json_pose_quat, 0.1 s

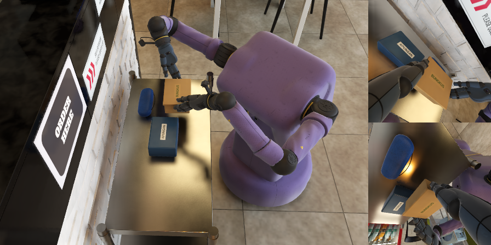R 535 -268 991, 65 75 -15, -47 24 -85, 27, tips 52 88 64, 26 131 83, 7 131 83. L 524 -137 976, -52 -83 -20, -68 27 68, 26, tips 52 -88 63, 26 -130 84, 7 -130 84. Camera 1172 525 1898, -43 -47 -77, -73 68 -1
{"right": {"position": [0.535, -0.268, 0.991], "rotation": [0.650, -0.614, 0.444, -0.057], "gripper": 0.027, "thumb": [0.052, 0.088, 0.064], "index": [0.026, 0.131, 0.083], "middle": [0.007, 0.131, 0.083]}, "left": {"position": [0.524, -0.137, 0.976], "rotation": [0.627, 0.600, -0.491, 0.076], "gripper": 0.026, "thumb": [0.052, -0.088, 0.063], "index": [0.026, -0.130, 0.084], "middle": [0.007, -0.130, 0.084]}}

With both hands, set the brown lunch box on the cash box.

{"right": {"position": [0.586, -0.241, 0.992], "rotation": [0.662, -0.595, 0.450, -0.072], "gripper": 0.013, "index": [0.026, 0.121, 0.093], "middle": [0.007, 0.121, 0.093]}, "left": {"position": [0.564, -0.116, 0.975], "rotation": [0.640, 0.580, -0.501, 0.059], "gripper": 0.011, "thumb": [0.051, -0.088, 0.063], "index": [0.026, -0.120, 0.094], "middle": [0.007, -0.120, 0.094]}}
